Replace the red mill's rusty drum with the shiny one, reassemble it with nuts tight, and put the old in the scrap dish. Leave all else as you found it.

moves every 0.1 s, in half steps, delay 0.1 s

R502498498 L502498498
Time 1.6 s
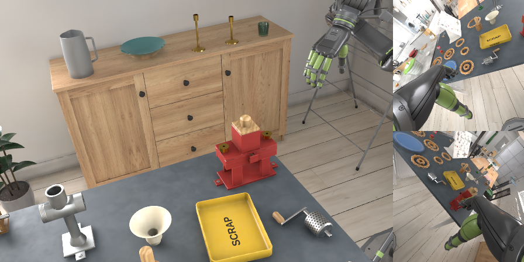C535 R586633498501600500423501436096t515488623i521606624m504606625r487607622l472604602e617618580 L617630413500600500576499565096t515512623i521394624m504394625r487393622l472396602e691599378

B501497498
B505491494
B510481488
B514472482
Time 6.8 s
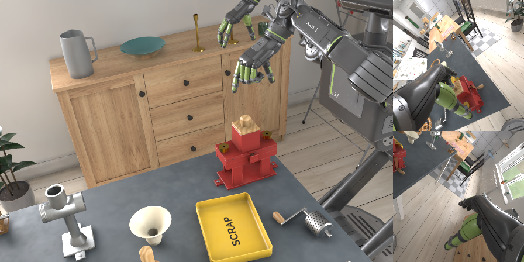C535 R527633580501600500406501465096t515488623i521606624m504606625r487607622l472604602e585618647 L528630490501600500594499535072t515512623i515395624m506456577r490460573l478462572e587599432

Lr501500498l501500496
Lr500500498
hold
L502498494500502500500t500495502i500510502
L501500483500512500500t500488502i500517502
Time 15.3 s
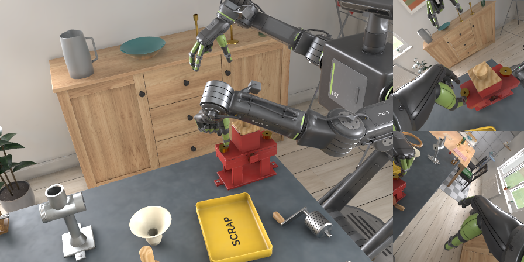C535 R503631534500600500406500466096t515488623i524605624m506606625r490540566l479539560e536617610 L504656465517598506535500406022t515479625i515428625m506457574r490460566l478461560e572633431

R507496498
hold
hold
R503496500
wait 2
L506502499
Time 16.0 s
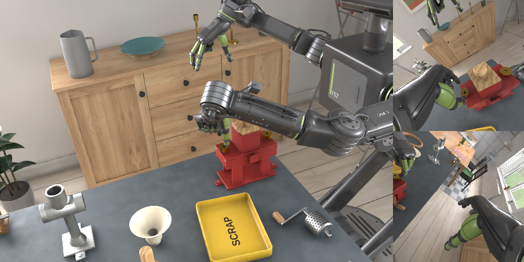C535 R503631534500600500406500466096t515488623i524605624m506606625r490540566l479539560e536617610 L504656465517598506535500406022t515479625i515428625m506457574r490460566l478461560e572633431

L507506498500498500500
L505508496
L504510498
L503510500
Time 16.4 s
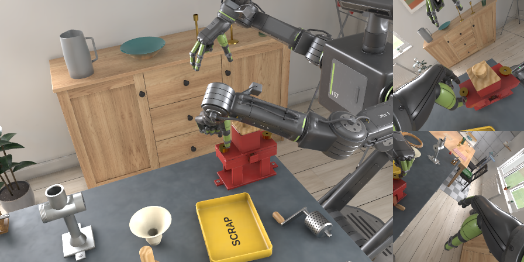C535 R503631534500600500406500466096t515488623i524605624m506606625r490540566l479539560e536617610 L505657465517598506535500407022t515479625i515428625m506457574r490460566l478461560e572634430

L503508500
L503508500
L504510498
L504510498
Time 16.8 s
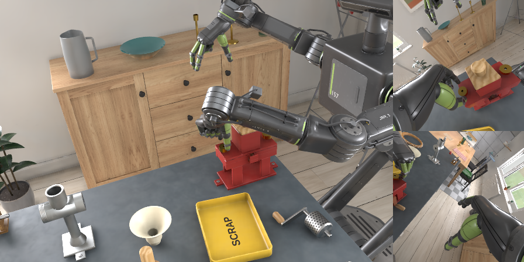C535 R503631534500600500406500466096t515488623i524605624m506606625r490540566l479539560e536617610 L505660465517598506535500406022t515479625i515428625m506457574r490460566l478461560e572636429

L503508500
L502508501
L503510500
L503510500
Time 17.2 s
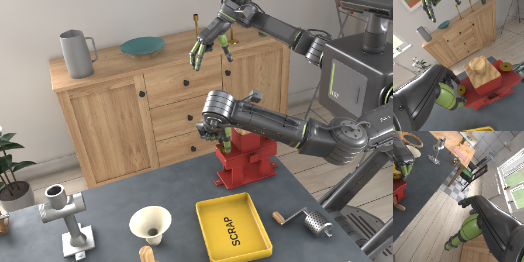C535 R503631534500600500406500466096t515488623i524605624m506606625r490540566l479539560e536617610 L505662465517598506535500407022t515479625i515428625m506457574r490460566l478461560e573637428

L503508500
L503504500
L503504500
L503504500
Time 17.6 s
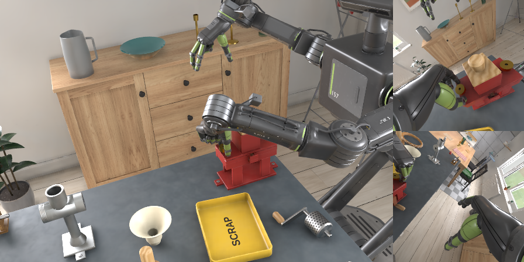C535 R503631534500600500406500466096t515488623i524605624m506606625r490540566l479539560e536617610 L505664465517598506535500406022t515479625i515428625m506457574r490460566l478461560e573639428

L503498500
hold
hold
hold
hold
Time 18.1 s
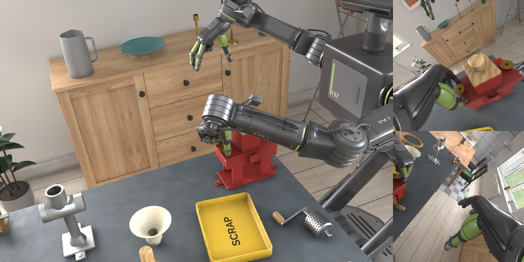C535 R503631534500600500406501466096t515488623i524605624m506606625r490540566l479539560e536617610 L505664465517598506535500406022t515479624i515428625m506457574r490460566l478461560e573639428

hold
L491494496t500495500i500505500
L480492490t501488498i501510498m500500499r500500499l501500499
L482494491t502473492i503524492m500500497r500500497l501500497
L487496498t504462484i506535484
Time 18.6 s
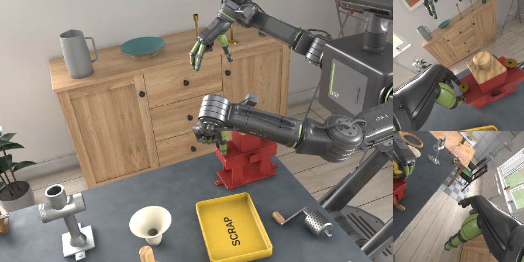C535 R503631534500600500406500466096t515488623i524605624m506606625r490540566l479539560e536617610 L502664463517598506535500406011t516471624i516435624m506457574r490460566l479461559e571637431

L491496508t500500501i500500501m500500501r500500501l500500501
L497496520t499518506i497484506l500500502
L517498518t500517504i498484505
L539498512t500513502
